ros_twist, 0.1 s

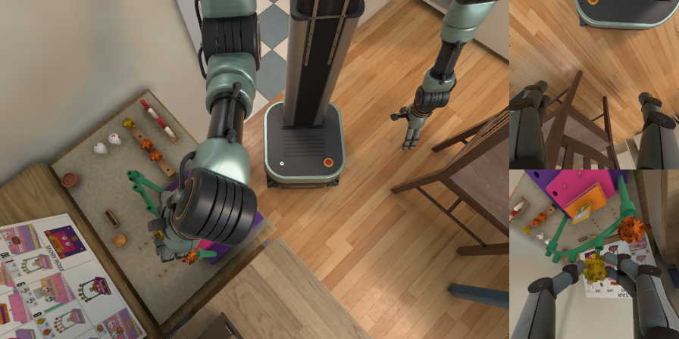R 552 -366 1108, 0 -57 -82, 97 20 -13, 24, tips 0 -20 145, 12 21 146, -12 21 146. L 144 334 624, -3 12 -99, -100 1 4, 126, tips 0 75 145, 12 -74 147, -12 -74 147. Base. Camera 600 -170 1592, -30 -6 -95, 0 100 -7

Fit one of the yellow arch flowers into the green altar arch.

right_twist: {linear: {x: 0.001, y: 0.001, z: -0.016}, angular: {x: 0.00, y: 0.00, z: 0.00}}
right_gripper: {position: 0.009}
right_thumb: {thumb_x: 0.000, thumb_y: 0.000, thumb_z: 0.000}
right_index: {index_x: 0.000, index_y: 0.000, index_z: 0.000}
right_middle: {middle_x: 0.000, middle_y: 0.000, middle_z: 0.000}
left_twist: {linear: {x: 0.000, y: 0.000, z: 0.000}, angular: {x: 0.00, y: 0.00, z: 0.00}}
left_gripper: {position: 0.126}
left_thumb: {thumb_x: 0.000, thumb_y: 0.000, thumb_z: 0.000}
left_index: {index_x: 0.000, index_y: 0.000, index_z: 0.000}
left_middle: {middle_x: 0.000, middle_y: 0.000, middle_z: 0.000}
cmd_vel: {linear: {x: 0.000, y: 0.000}, angular: {z: 0.00}}
